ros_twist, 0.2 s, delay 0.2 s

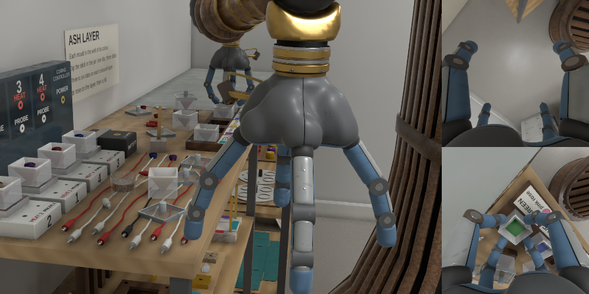R 415 -549 55, 1 0 -100, 15 99 0, 58, tips 0 -39 178, 38 0 178, 0 39 178, -38 0 178. L 335 653 140, 0 0 -100, 0 -100 0, 195, tips 0 110 179, 110 0 179, 0 -110 179, -110 0 179. Camera 408 1224 399, 2 -96 -27, -100 -2 3

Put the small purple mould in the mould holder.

right_twist: {linear: {x: 0.029, y: 0.040, z: 0.112}, angular: {x: 0.00, y: 0.02, z: -0.02}}
right_gripper: {position: 0.068}
right_thumb: {thumb_x: 0.000, thumb_y: -0.009, thumb_z: 0.005}
right_index: {index_x: 0.008, index_y: 0.000, index_z: 0.005}
right_middle: {middle_x: 0.000, middle_y: 0.006, middle_z: 0.005}
right_ring: {ring_x: -0.006, ring_y: 0.000, ring_z: 0.003}
left_twist: {linear: {x: 0.000, y: 0.000, z: 0.000}, angular: {x: 0.00, y: 0.00, z: 0.00}}
left_gripper: {position: 0.195}
left_thumb: {thumb_x: 0.000, thumb_y: 0.000, thumb_z: 0.000}
left_index: {index_x: 0.000, index_y: 0.000, index_z: 0.000}
left_middle: {middle_x: 0.000, middle_y: 0.000, middle_z: 0.000}
left_ring: {ring_x: 0.000, ring_y: 0.000, ring_z: 0.000}
